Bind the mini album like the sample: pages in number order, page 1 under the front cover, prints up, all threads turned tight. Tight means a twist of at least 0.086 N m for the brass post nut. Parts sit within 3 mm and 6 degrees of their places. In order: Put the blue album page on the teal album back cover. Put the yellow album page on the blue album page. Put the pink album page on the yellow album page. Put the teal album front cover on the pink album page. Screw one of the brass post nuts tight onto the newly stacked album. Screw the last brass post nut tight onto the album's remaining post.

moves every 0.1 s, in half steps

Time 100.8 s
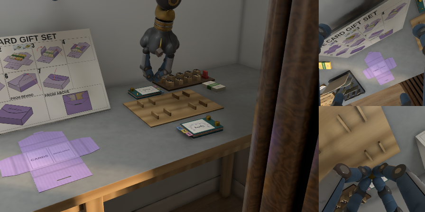C524 R494590521485597518431476569010t500485678i515500679m500515678r485500679e589456508 L409517493500600505567497574195t500610679i610500679m500390679r390500679e506463451

R454518556486472481500e468596520
R456522555486472481500e466616518
R454526556484470482500e446608507
R453530557486470485500
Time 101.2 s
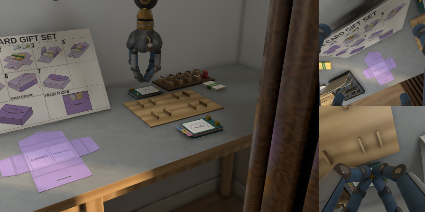C524 R484596533497600503416496554010t500485678i515500679m500515678r485500679e581477511 L410517494500600505567497574195t500610679i610500679m500390679r390500679e506463451

R461528544492476491500
R474524527497484495500
R491516512
R498504501503498501500
